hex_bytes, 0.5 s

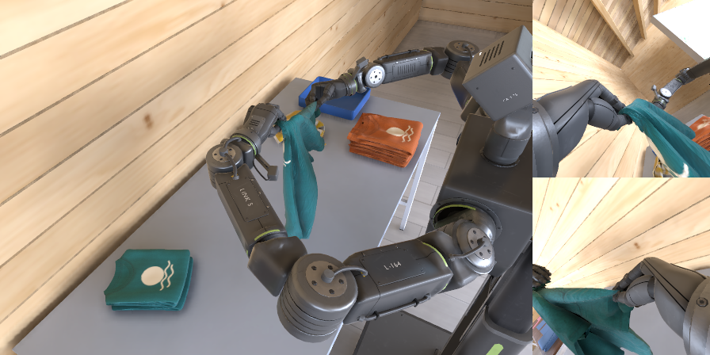R 99 575 891, -46 23 -86, -88 1 47, 0, tips 11 34 105, 18 41 105, 4 42 106, -10 38 102, -24 39 92. L 7 489 701, 39 57 72, -27 82 -51, 0, tips 15 -31 105, 17 -45 106, 4 -43 106, -10 -38 102, -23 -40 92. Base. Camera 981, -3 68 73, 100 5 0

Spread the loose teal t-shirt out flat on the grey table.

8BC7E77727A87B9809FFF80080080080080080080080080080080080080080080080380D7F68017BA7CDFEB800800800800800800800800800800800800800800800800800800
